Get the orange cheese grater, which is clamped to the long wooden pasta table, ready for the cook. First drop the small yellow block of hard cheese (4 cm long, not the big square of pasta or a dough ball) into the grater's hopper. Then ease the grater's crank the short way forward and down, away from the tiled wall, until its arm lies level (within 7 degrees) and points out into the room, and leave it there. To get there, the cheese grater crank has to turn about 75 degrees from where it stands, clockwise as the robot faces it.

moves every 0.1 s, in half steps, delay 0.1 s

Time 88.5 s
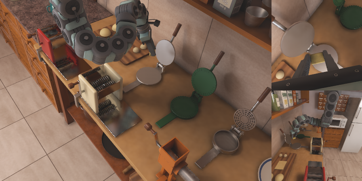C548 R540718520541591500495502400039e500659467

R561470408501502496500
R558468406
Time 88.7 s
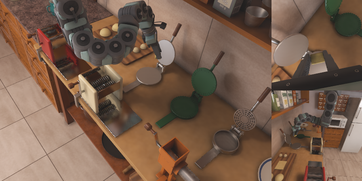C548 R546715510541591500495503400039e500656458

R554468403501500496500e493476425
R551468401501502496500e484496434
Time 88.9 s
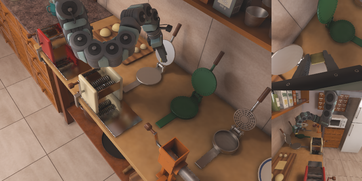C548 R552712501543590501495503400039e500653450

R548466401499502494500e482508444
R544464401499502494500e483498442
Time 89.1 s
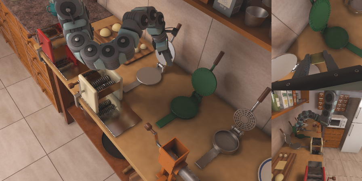C548 R558708490544590501494504400039e498652443

R541462398498502493500
R533460398498502493500e481482441
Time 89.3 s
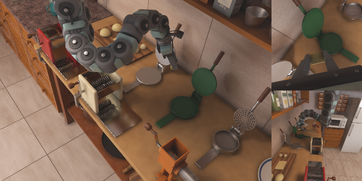C548 R562704479546589501494504400039e496652437

R528460399498502493500e479484445
R522458397498504493500e479480445
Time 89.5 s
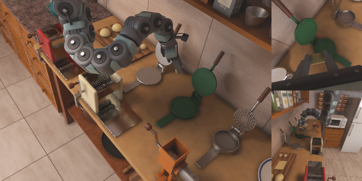C548 R566700468548588499493503400039e495650430

R517454396496506495500
R509452400496508495500
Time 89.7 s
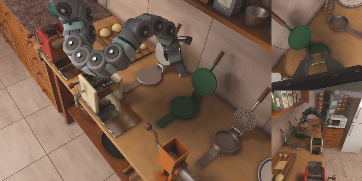C548 R568696457550587498492503400039e492648424

R504456408498508496500
R498462422498506496500
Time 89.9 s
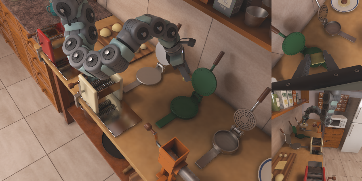C548 R569690447551586496489502401039e490645419

R497464433497506498500
R495472449498506499500
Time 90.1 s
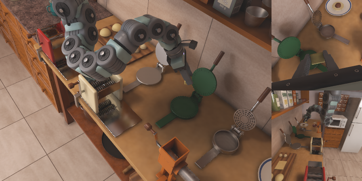C548 R569686438552585494487501401039e487642414

R495482464500506500500
R497490480
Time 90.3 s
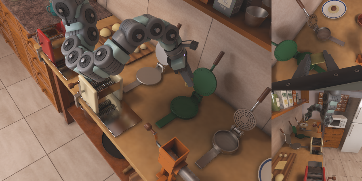C548 R569683432553585493485501401039e486640412

R500496493
hold
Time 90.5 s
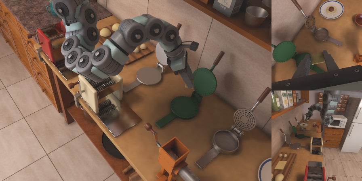C548 R568682430552585492484501401039e485639410

hold
hold
B498499498
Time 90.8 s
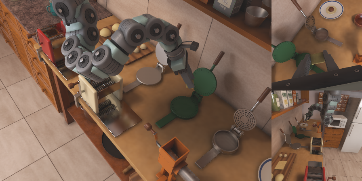C548 R568681429552585492484501401039e485639410

B489496492
B475491482
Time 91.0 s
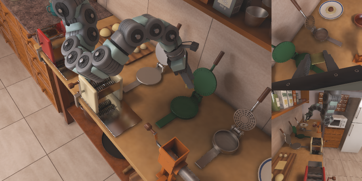C548 R568681428552585492483501401039e485639410

B461487472
B452484465
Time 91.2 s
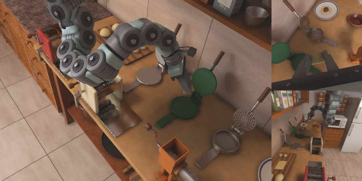C548 R563681417552585490480500402039e482639404

B448483462
B449483463
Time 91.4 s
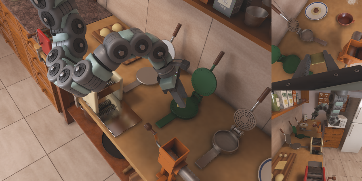C548 R554681399551585487474501403039e473639392

B456485467
B466488475
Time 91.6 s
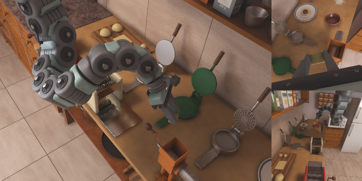C548 R545682381550585484469501405039e462639378

B479493485
R500500503498500499500
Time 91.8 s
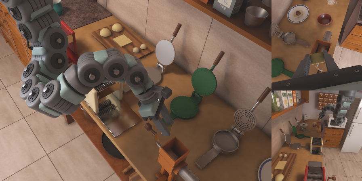C548 R538682371550585482466501406039e455639369

hold
hold
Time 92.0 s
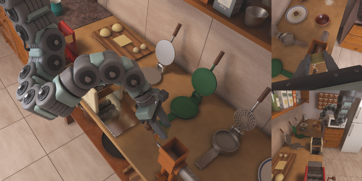C548 R537682370550584482465500406039e452640367

hold
hold
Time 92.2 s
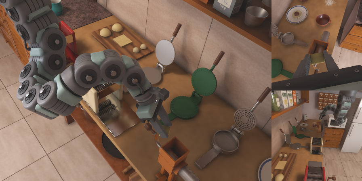C548 R538682371550584482466500406039e452640368

hold
R513506492500502500500
R528512486500506500500
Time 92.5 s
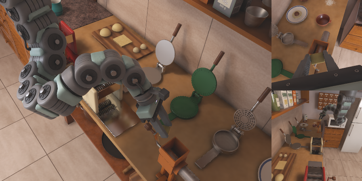C548 R538682371550584482466500406039e453640368

R540520480498512499500e538524519
R542532477498518499500e543536527
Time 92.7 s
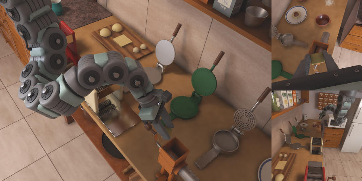C548 R541683369550585481464501407039e455640368

R535544479498518499500e534540528
R526548485498514499500e524538525
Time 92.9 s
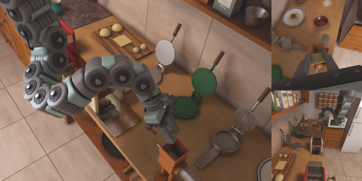C548 R545686366549585478458501409039e459644371

R516546492498508499500e511540523
R508540496498504499510e502534517
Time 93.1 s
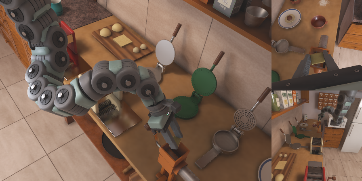C548 R548691365548584476454500411039e462648373

R501532498498502499508
R500522500
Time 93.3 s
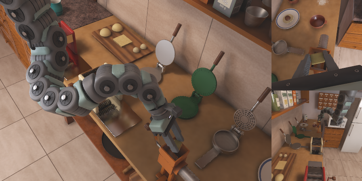C548 R549696364548584475452500412039e463651375

R500512500
hold
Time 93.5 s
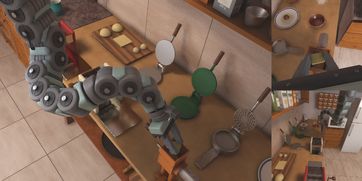C548 R549698364547584474452500412039e462653376

hold
hold
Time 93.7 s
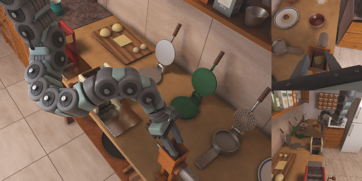C548 R549699364548584474452500412047e462653376

hold
hold
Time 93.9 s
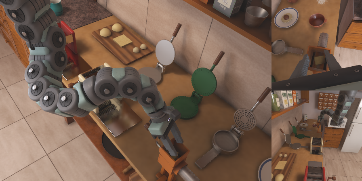C548 R549699364548584474452500412047e462653376

hold
hold
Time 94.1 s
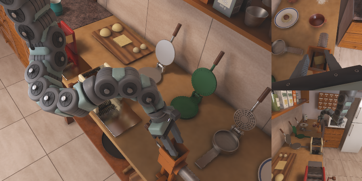C548 R549699364548584474452500412047e462653376

R502498501
hold
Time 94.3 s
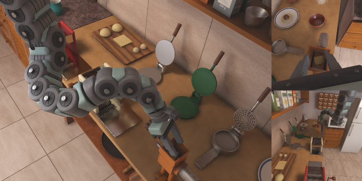C548 R549699364548584474452500412047e462653376

R502500501
hold
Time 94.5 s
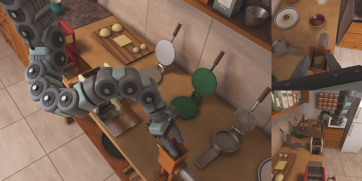C548 R549699364548584474452500412047e462653376

hold
hold
R499482502
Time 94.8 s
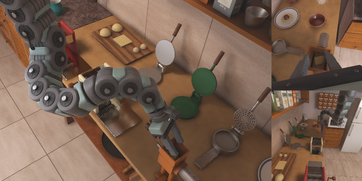C548 R549699364548584474452500412047e462653376

R496464502
R485446506506504499500
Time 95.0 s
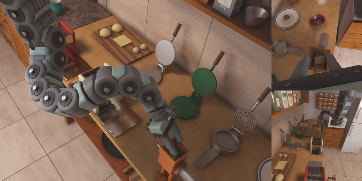C548 R549696364548584474452500412047e462653376

R470442513514510498500e486454472
R451446526529520494500e463444460
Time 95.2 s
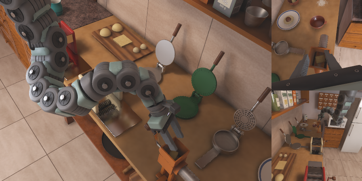C548 R547690365548584475450503413047e462650374

R435458537544530491500e439450455
R424484546553536492500e421470462
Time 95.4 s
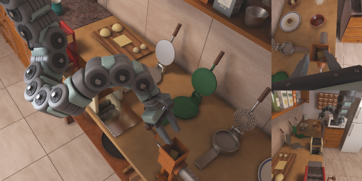C548 R542684369549585481444514419047e459644370

R423510553556534495500e421504476
R434536556550526497500
